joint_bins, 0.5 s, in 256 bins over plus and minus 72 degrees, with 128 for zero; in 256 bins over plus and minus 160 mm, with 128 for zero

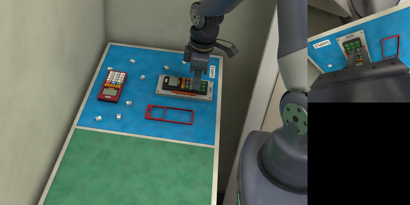R joints 51 36 106 0 37 -50, 298 -287 42, 0 0 -100, 2 100 0, 19. Torso joints 537. Base. Camera 318 643 772, 8 -74 -66, -99 -15 5

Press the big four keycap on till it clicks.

130 134 125 128 125 126 43 128 128 128 128
